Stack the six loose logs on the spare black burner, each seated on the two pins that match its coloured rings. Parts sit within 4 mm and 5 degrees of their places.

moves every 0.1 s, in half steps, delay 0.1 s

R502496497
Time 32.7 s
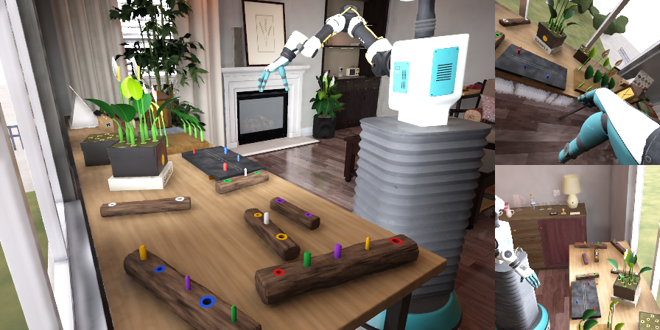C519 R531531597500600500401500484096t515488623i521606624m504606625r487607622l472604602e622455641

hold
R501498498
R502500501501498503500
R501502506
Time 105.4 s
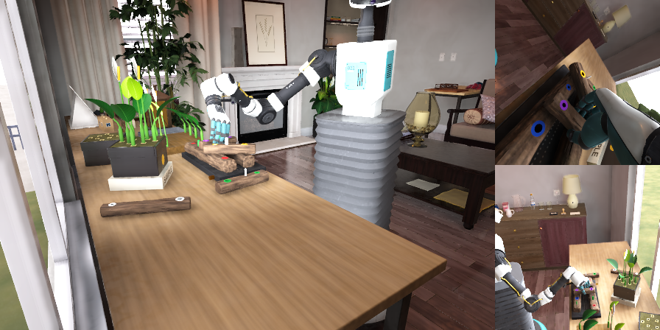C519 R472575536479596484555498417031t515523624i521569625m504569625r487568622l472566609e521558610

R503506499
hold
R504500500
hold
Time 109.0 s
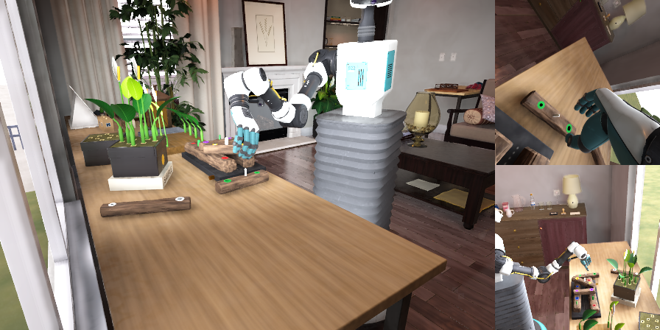C519 R496570479469594488557508418049t515515624i521579625m504580626r488579622l472581609e547553551

R503500499
hold
hold
hold
R502518501t500494500i500506500m500505500r500506500l501503501
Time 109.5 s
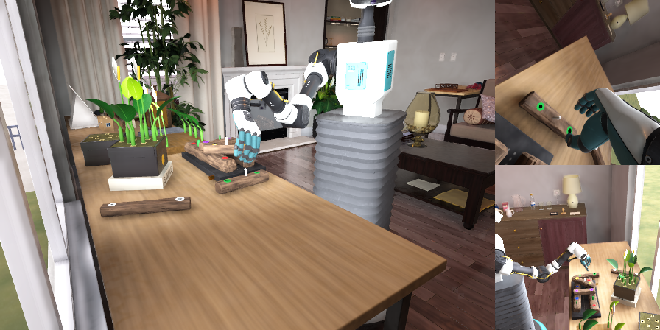C519 R496572478468594487557508419049t515515624i521579625m504580626r488579622l472581609e548553550

R502542501501500498500
R502566501i500504500l501503500
R502574501r500501500l500503500
R503570502
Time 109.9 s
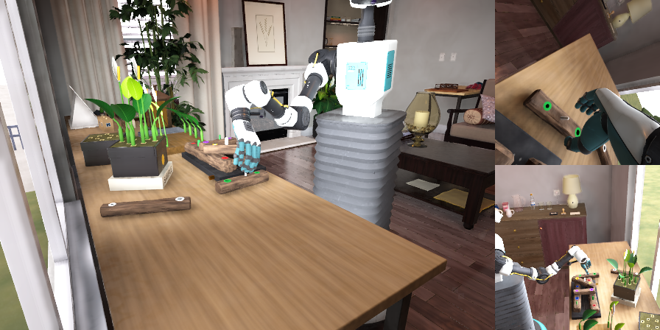C519 R496582478469594488557508419060t515509624i521584625m504584625r488585622l473585610e549556552

R502556501l500501500
R503530499
R503510499
hold
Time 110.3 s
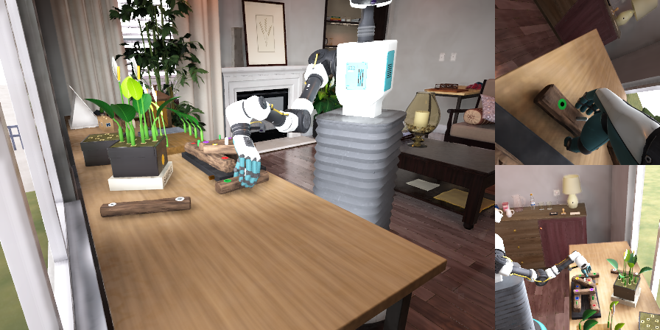C519 R496592478469594488557508419060t515509624i521584625m504584625r488585622l473587610e551559554

hold
hold
Rt500512500i500488500m500488500r500488500l500489500
hold
Rt500512500i500488500m500488500r500488500l500491499
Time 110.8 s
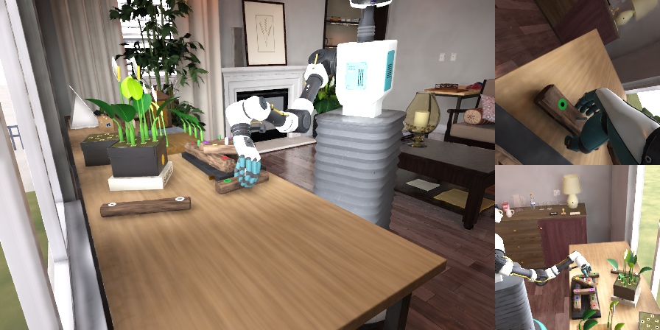C519 R496592478469594488557508419049t515514624i521578626m504578626r488579622l473580610e551559554

Rt500510500i500489500m500489500r500489500l500491499
Rt501502499i500498499m500499499r500495500l500494500
Rt501512497i500496498m500499498r500498499
Rt502523495i500493498m500498498r500499499
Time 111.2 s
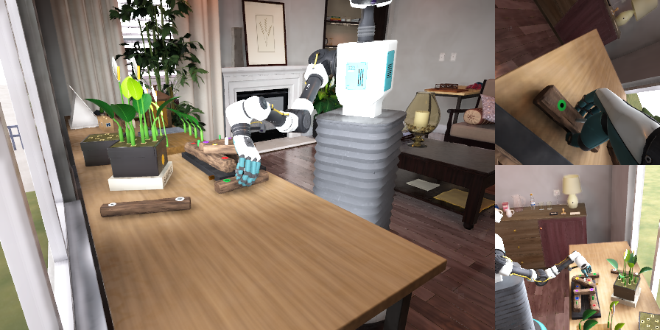C519 R496592478469594488557508419039t515517625i521571625m504571626r488569622l473570609e551559554

Rt501524495i500490498m500496499r500497499
Rt500523495i499487498m500493499r500497499l500499500
Ri499485497m500492498l500498500
hold
Ri500486497
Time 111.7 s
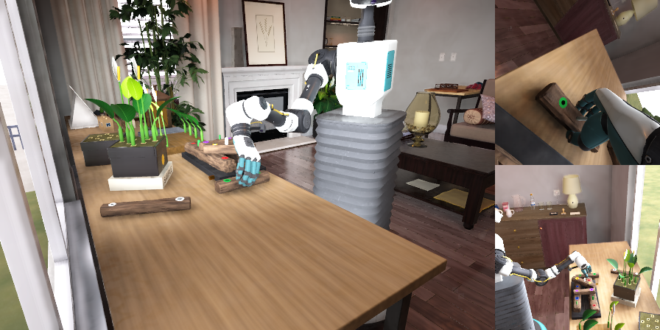C519 R496592478469594488557508419037t516521624i520573626m504572626r487571622l473568609e551559554

hold
R502492501
R502474501
R501450503
R490418508499502502500
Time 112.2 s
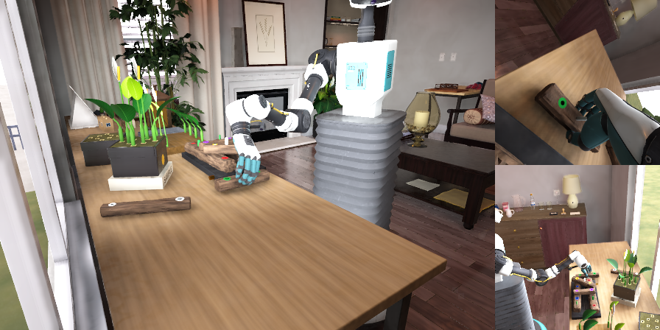C519 R496590478469594488557508419037t516520624i521572626m504572625r487571622l473568609e551559554

R480396516t499522494
R465388530496504500500
R455392545
R446404563496502500500
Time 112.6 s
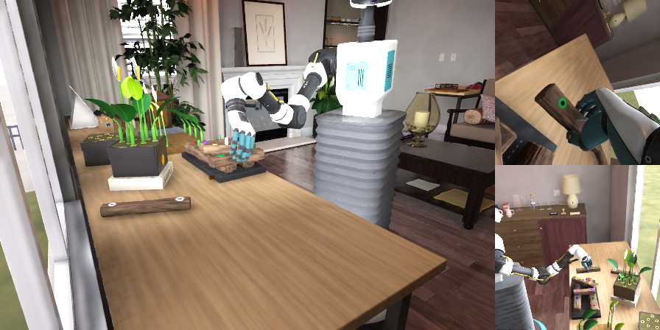C519 R491570482469594487556507417037t515520624i521572626m504572625r487571622l473568609e545554553

R445414574
R449434588497500501500
R451450599497496501500
R453470610500494500500
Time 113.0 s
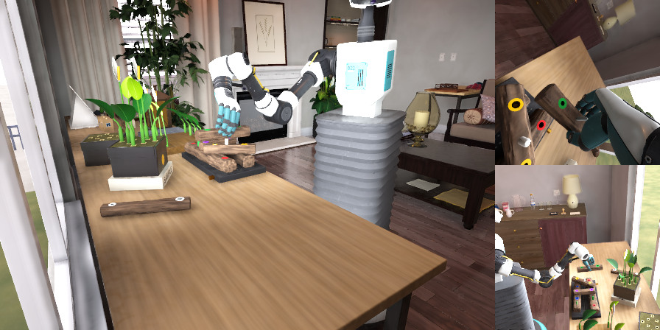C519 R480555498468594484556505417037t515520624i521572626m504572625r487571622l473568609e532550562

R456484614502492501500
R459496616502490501500t498522494
R465508615502486501500
R465520618504484500500
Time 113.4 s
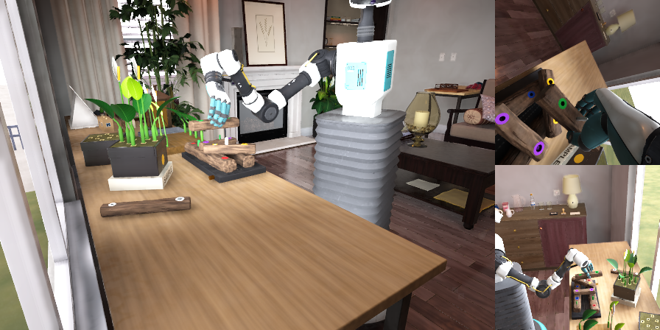C519 R471553521469593483561506421037t514520624i521572626m504572625r487571622l473568609e521551582

R467528614504484500500
R470534611504484500500
R474536600504484498500
R481534578504488498500
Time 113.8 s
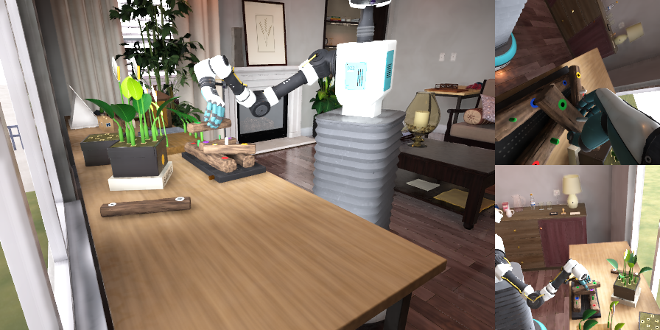C519 R464560544470594482570508429037t513520624i521572626m504572625r487571622l473568609e514548608

R487528554503492499500t501523495r501497499
R496514526
R501502510502498501500
hold
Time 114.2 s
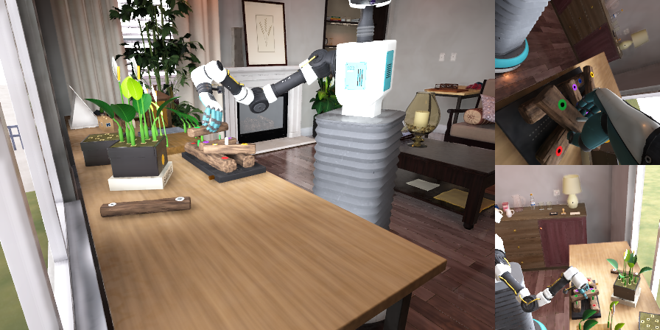C519 R462565554472594482573509433037t513520624i521572626m504572625r488572621l473568609e514545620

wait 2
R503496499
R504500500498500499500
R506506499
R506508499497500498500t502523494r500497500
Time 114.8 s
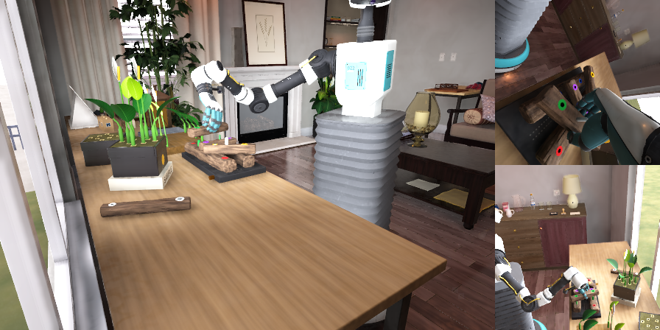C519 R462565554472594482574509433037t513520624i521572626m504572625r488572621l473568609e514546620

R506508499
R504506500
R504508500500498500500
R504508500
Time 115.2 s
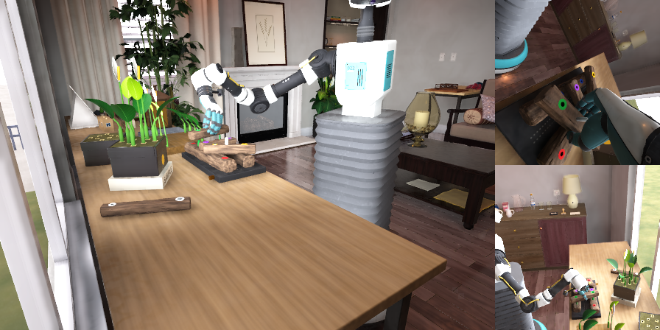C519 R462568554473594480574507433037t514520624i521572626m504572626r488571622l473568609e515546621

R504508500
R502506501
R502508501
R502508501
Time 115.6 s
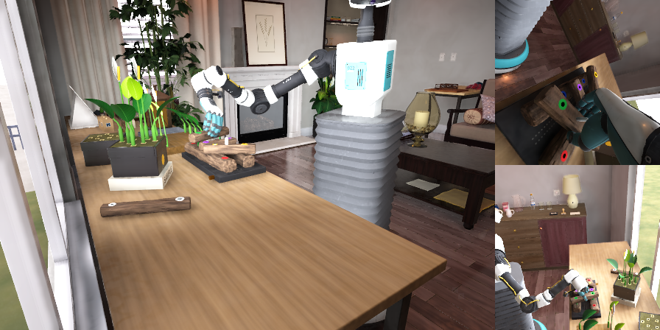C519 R462571553473594480574507433037t514520624i521572626m504572626r488571622l473568609e515547621

R504508500
R504506500
R504506500
R502508501
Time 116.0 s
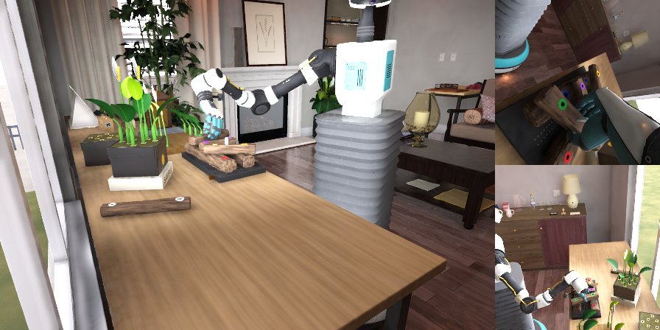C519 R462573553473594480574507433037t514520624i521572626m504572626r488571622l473568609e516548621

R502508501
R503508499
R503504499
R504502500
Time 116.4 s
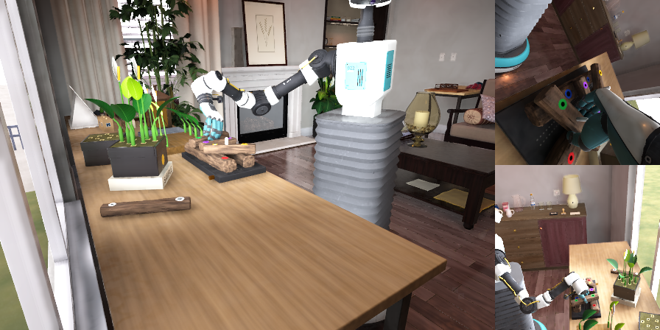C519 R462575554473594480574507433037t514520624i521572626m504572625r487571622l473568609e516549621

hold
hold
R502496501
hold
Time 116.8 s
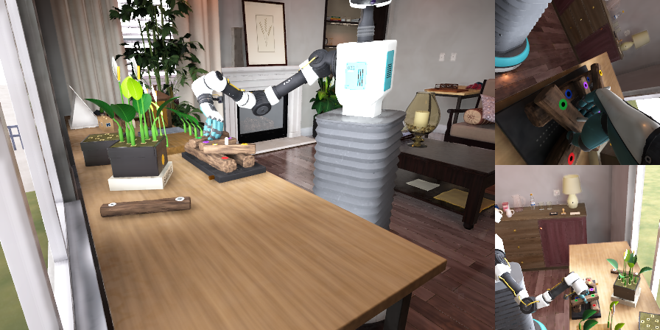C519 R462575554473594480574507433037t514520624i521572625m504572625r487571622l473568609e516549621

R503496499
Rt503523494r500496499
hold
hold
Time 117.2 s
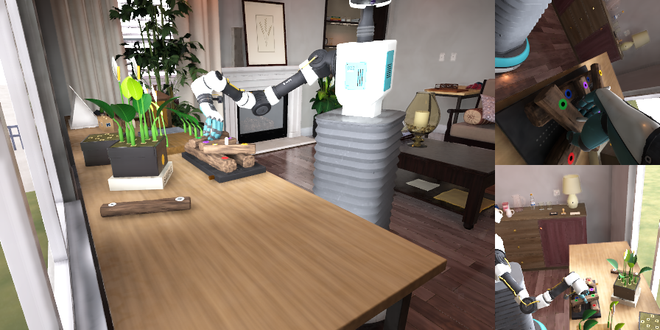C519 R462575553473594480574507433037t515520624i521572626m504572625r487571622l473568609e516549621

Rt501514497i500492498m500496499r500498500
Rt500502500i500499500m500499500r501500500
R503494499t500498500i500502500m500502500r500502500l500502500
R503492499t500497500i500504500m500504500r500504500l500504500
R502490501t500493500i500508500m500508500r500510500l500512500
R503484502t500493500i500508500m500508500l500511500
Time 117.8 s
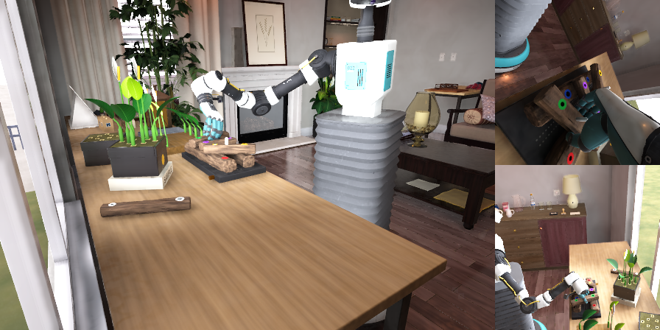C519 R462575553473594480574507433043t515517624i521575626m504575626r487574622l473571609e516549621

R503472502t500496500i500505500m500505500l500509500
R504462500l500505500
R503462499t500501500
R503468499
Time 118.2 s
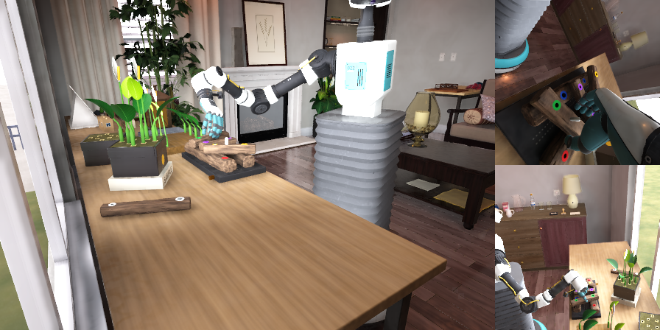C519 R462570554473594480574507433055t514512624i521581626m504581626r488581622l472583610e515547621

R503480499
hold
hold
R506478499500502500500t501499500i500501500m500501500r500501500l500502500
R510458495501506503500
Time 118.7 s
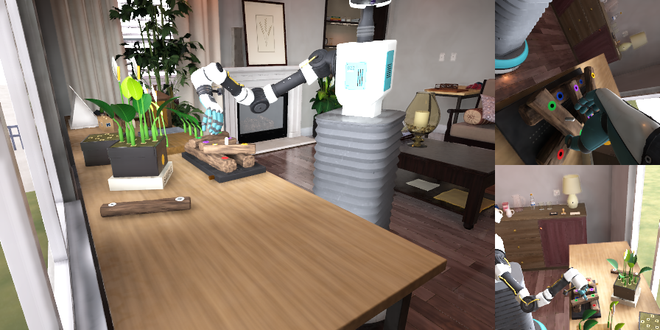C519 R462567553473594480574507433054t514512624i521581626m504581626r488582622l472583610e514546621

R521436485500512504500
R534432477500518507500
R537440476500520507500
R533456478498518506500
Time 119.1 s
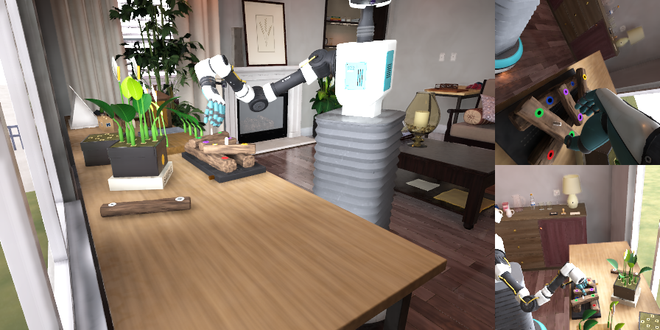C519 R465557551469594482569509428056t515512624i521582626m504582626r488582622l472585610e513544621

R520476487
R509490496500504500500
R503496499
hold
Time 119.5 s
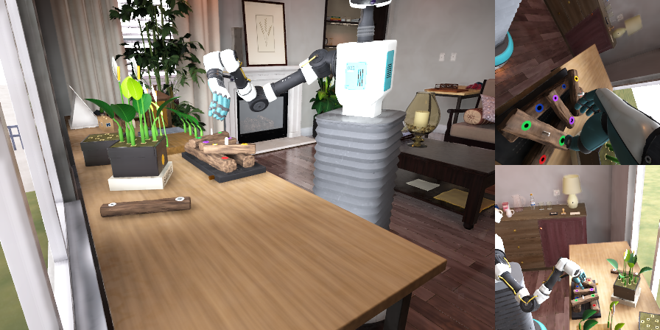C519 R469551548466593485562510422056t515512624i521582626m504582626r488582622l472585610e514544622

R503496499
B501501500
B505504499
B511509498
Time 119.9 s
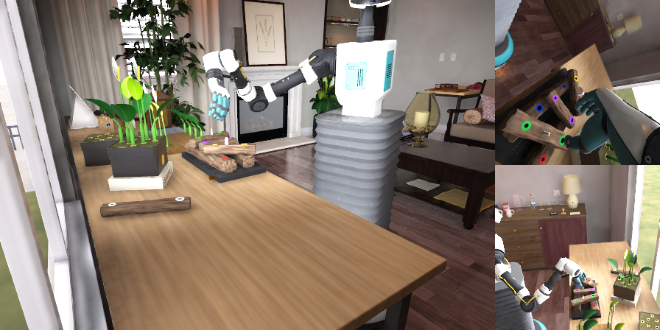C519 R469551548466593485562510422056t515512624i521582626m504582626r488582622l472585610e514544621

B517515497
B522520496
B528524495
B533528495
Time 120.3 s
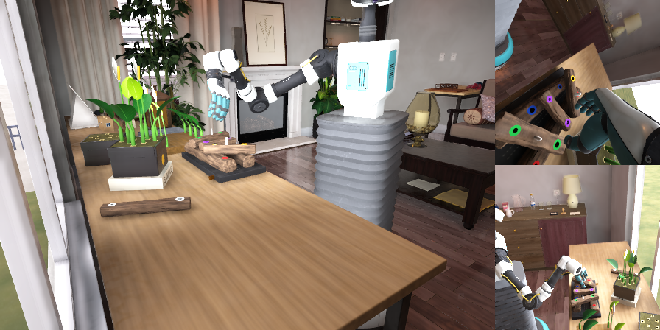C519 R469551541466593485561510422056t515512624i521582626m504582626r488582622l472585610e514544613

B538532494
B541536493
B545539492
B548541492
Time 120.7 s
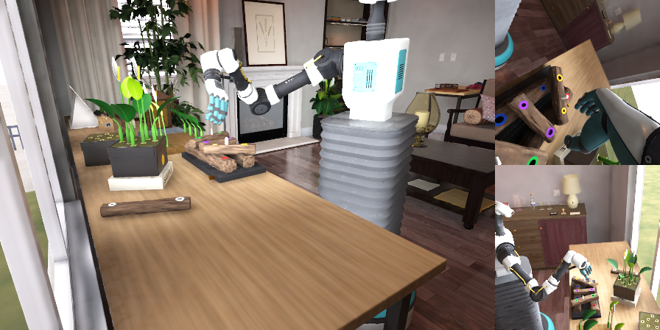C519 R469551524465593486560510421056t515512624i521582626m504582626r488582622l472585610e515544596

B551543491
B553545491
B553546491
B554546491
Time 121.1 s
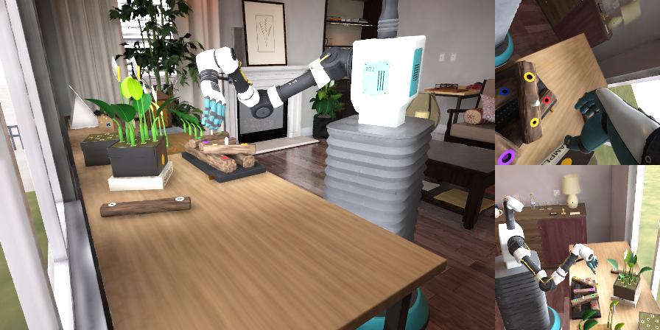C519 R468551498465593487558510419056t515512624i521582626m504582626r488582622l472585610e516544565

B553545491
B553545491
B552544491
B549542491
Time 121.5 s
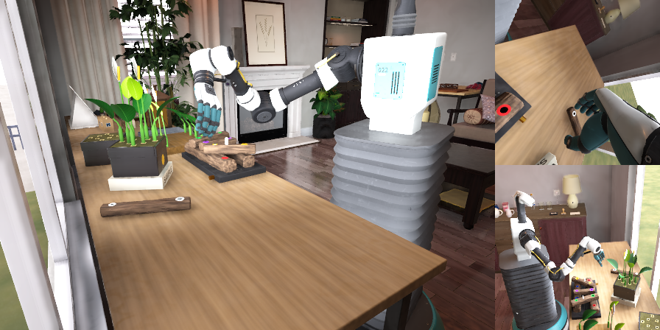C519 R466551476465593488556510418056t515512624i521582626m504582626r488582622l472585610e516544546

B546540492
B543537493
B539533494
B534529494
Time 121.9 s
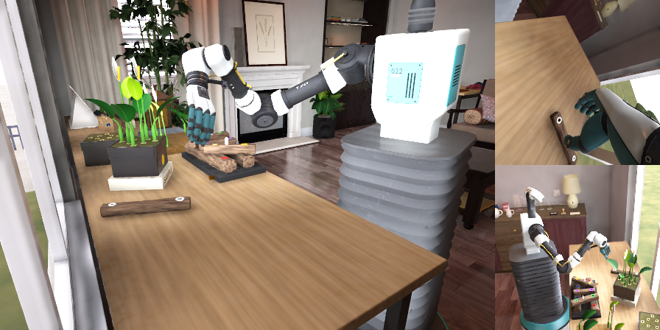C519 R464551454464593489554510416056t515512624i521582626m504582626r488582622l472585610e515544523

B530526495
B525521496
B519516497
B513511497
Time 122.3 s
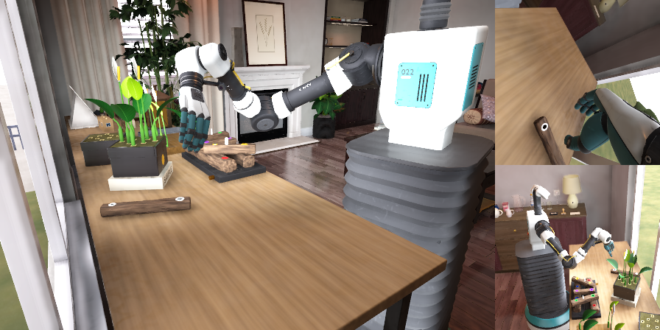C519 R462551440464593489553510416056t515512624i521582626m504582626r488582622l472585610e515544508

B507507498
hold
hold
hold
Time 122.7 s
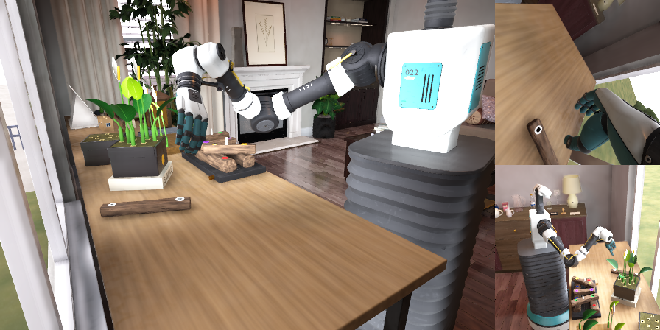C519 R462551436464593489552510415056t515512624i521582626m504582626r488582622l472585610e515544504

hold
hold
hold
hold
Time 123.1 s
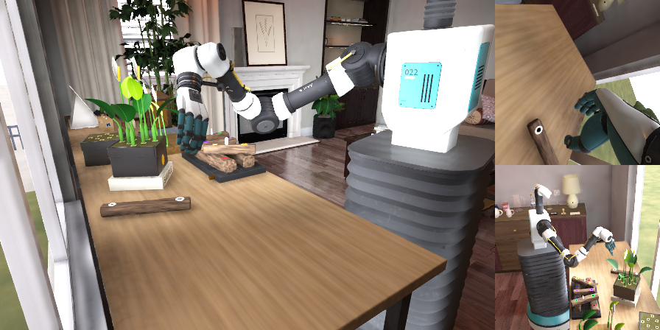C519 R462551436464593489552510415056t515512624i521582626m504582626r488582622l472585610e515544503

hold
hold
R484508499498506499500
R462522497499514497500
R431540496498526496500
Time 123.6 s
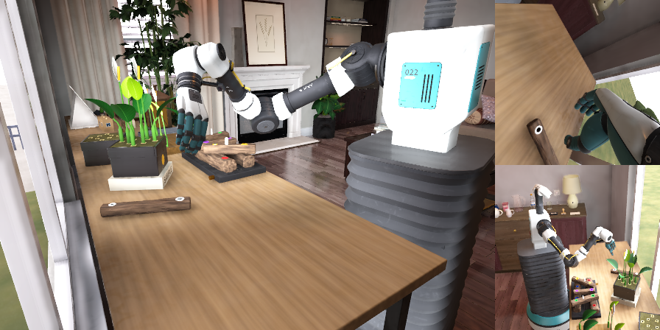C519 R461552436464593489551510415056t515512624i521582626m504582626r488582622l472585610e515544503

R411552498499536497500
R401562499499542497500
R404562498501540498500
R425552499503532499500
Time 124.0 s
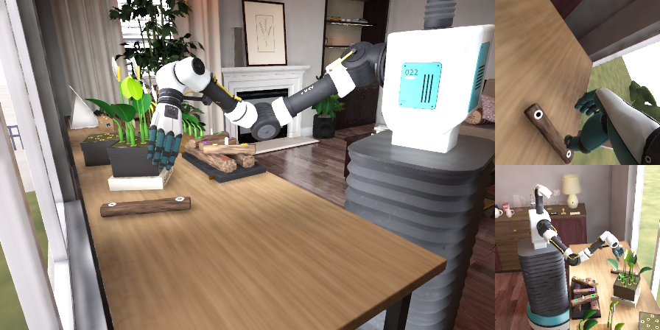C519 R441564436466594498528507404056t515512624i521582626m504582626r488582622l472585610e513548487

R449536498502522501500
R472520499501514503500
R490506501
hold
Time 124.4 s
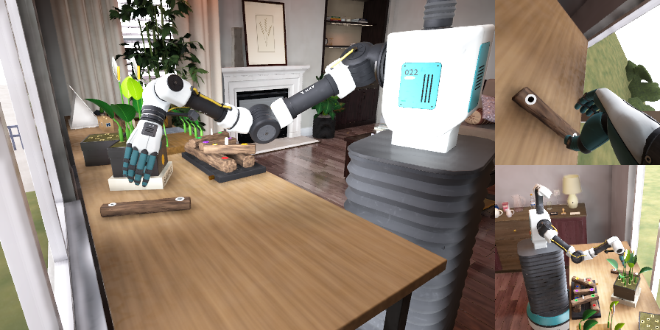C519 R432572436467594503515508401056t515512624i521582626m504582626r488582622l472585610e513547482

hold
R503496499
hold
hold
R503518499
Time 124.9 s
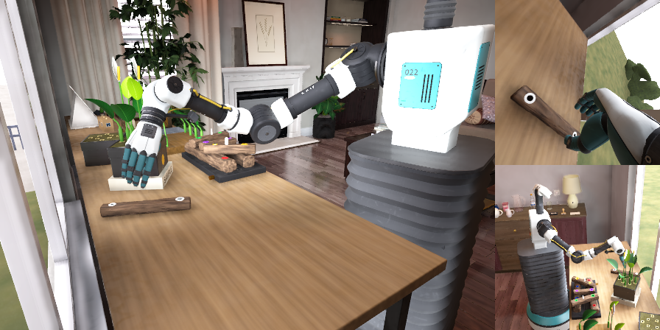C519 R431572436466594503514509401056t515512624i521582626m504582626r488582622l472585610e513547482

R503542499
R504566500
R504572500
R504568500
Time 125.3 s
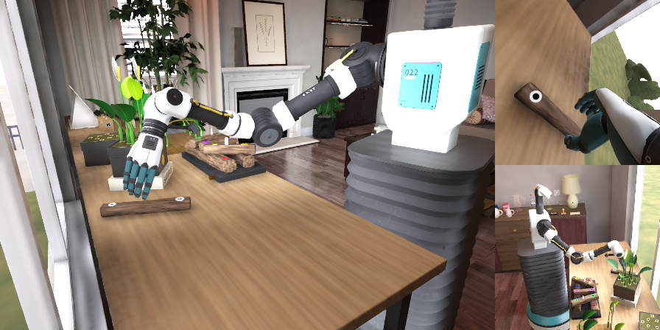C519 R431582436466594503514509401056t515512624i521582626m504582626r488582622l472585610e514550482

R503556499
R503530499
hold
hold
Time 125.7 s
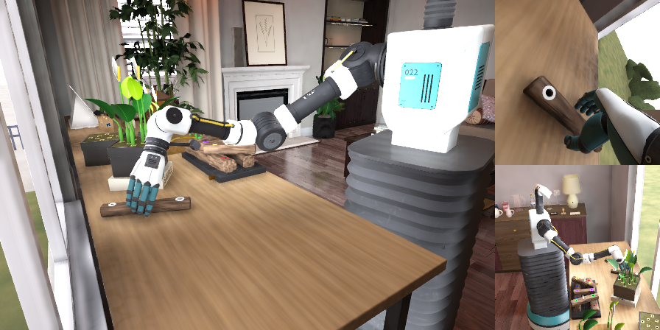C519 R431592436466594503514508401056t515512624i521582626m504582626r488582622l472585610e516553481

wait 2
Rt500506500i500494500m500494500r500494500l500496500
Rt500512500i500488500m500488500r500488500l500490500
Rt500512500i500488500m500487500r500488500l500490500
Rt500511500i500487500m500487500r500487500l500490499
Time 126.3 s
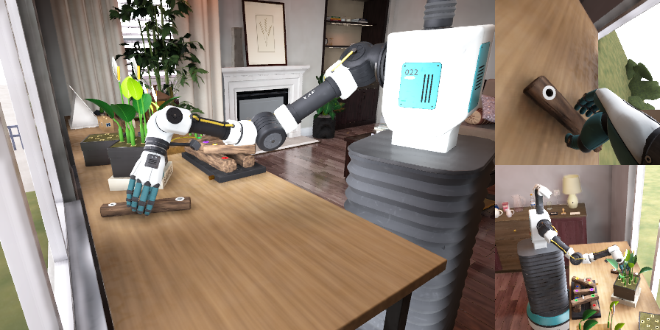C519 R431592436466594503514508401040t515519624i521574626m504574626r488574622l472578610e516553481

Rt499500500i500499500m500499500r500493500l500491500
Rt500508498i500496498m500499498l500494500
Rt501518495i500493497m501498497
Rt502524493i500489497m501495498r500498499
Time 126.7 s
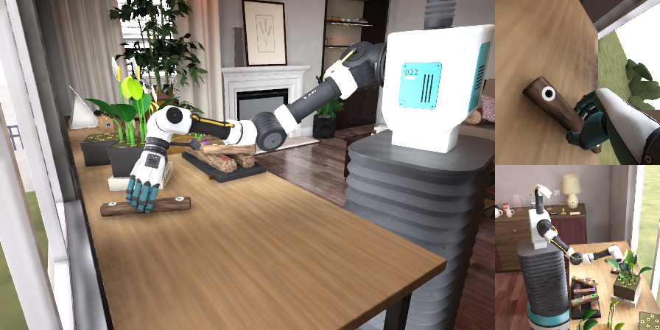C519 R431592436466594503514509401035t515521625i521570625m504571625r488566622l472568609e516553481

Rt501522494m500494498r500497499
Ri499486497m500492498r500495498l500498500
hold
hold
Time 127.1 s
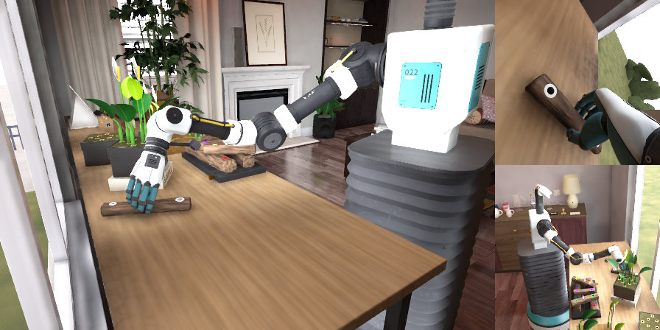C519 R431592436466594503514508401033t516523624i521571625m504571625r487566622l472568609e516553481

Rr501497499
hold
R504486500
R504468500
R511446498500504500500
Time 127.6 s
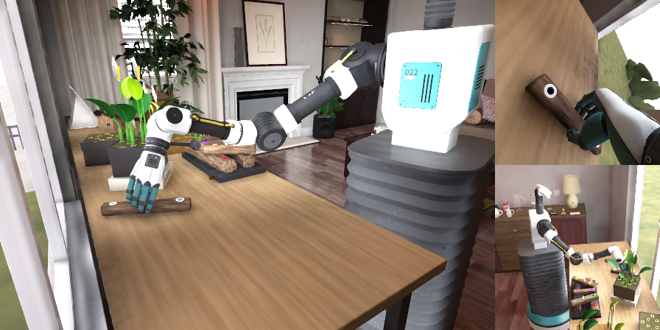C519 R432592436466594503514508401033t516523624i521570625m504570625r488566621l472566610e516553481

R526424493500508500500
R548414488500516500500
R565412484500524500500
R575416484502528501500
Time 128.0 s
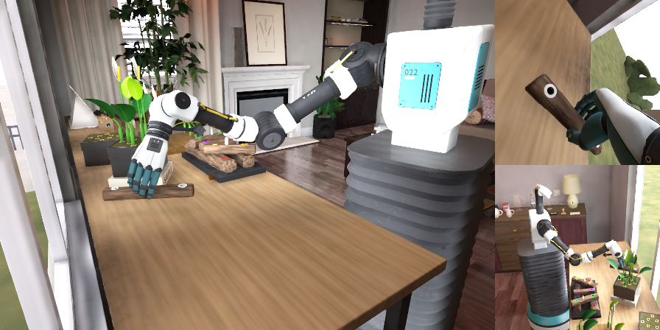C519 R436579435467594505508509401033t516523624i521570625m504570625r488566621l472566610e517554485

R577418483502530501500t499522494i500487497
R577418483501532498500
R572422484501532498500
R561432487501528498500
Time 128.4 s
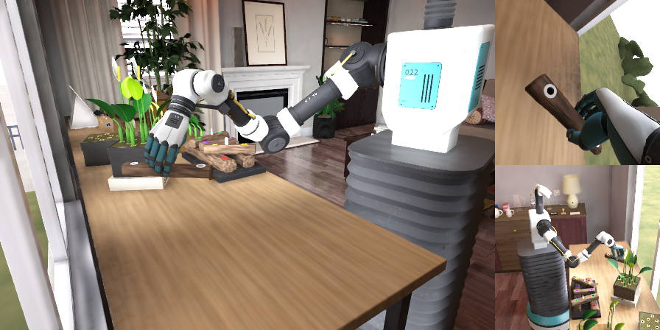C519 R451563432468594513488509401033t516523624i521570625m504570625r488566621l472566610e520558488

R547446490500522500500
R530464493500514500500
R518478497500508500500
hold
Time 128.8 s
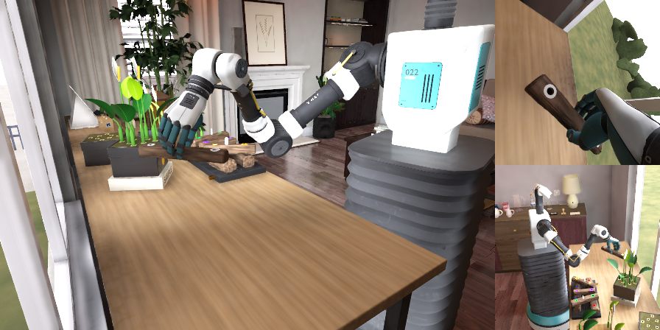C519 R460552430470594518472509405033t516523624i521570625m504570625r488566621l472566610e521559481

hold
hold
hold
B500500497
B499502486
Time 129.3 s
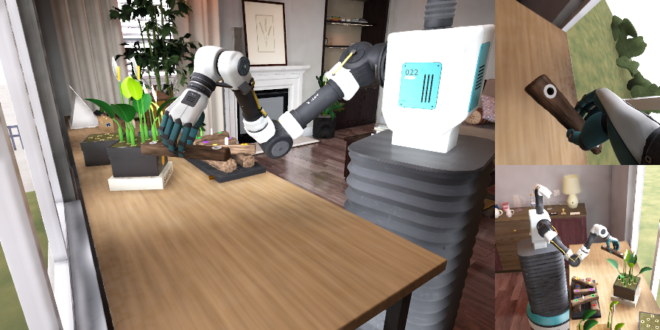C519 R461551430471594518471510405033t516523624i521570625m504570625r488566621l472566610e521559480

B497504471
B496506455
B495508443
B495509433
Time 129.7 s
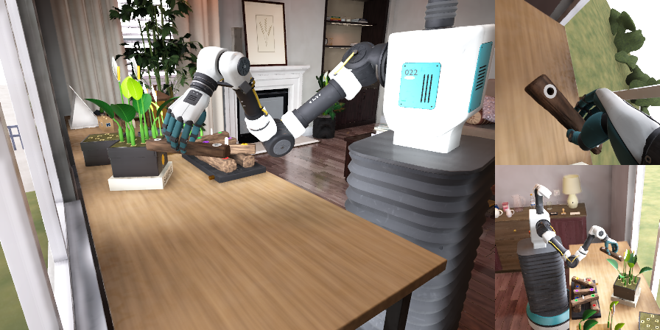C519 R461551441472594520464510407033t516523624i521570625m504570625r488566621l472566610e525559487

B494510426
B494511423
B494511425
B494510430
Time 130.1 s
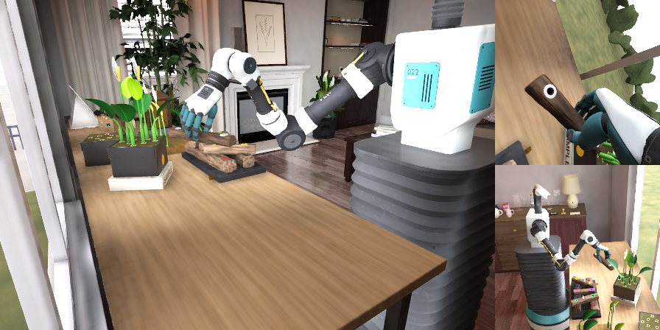C519 R468551476478594526444509418033t516523624i521570625m504570625r488566621l472566610e542559508

B495508438
B496507449
B497505463
B498503479
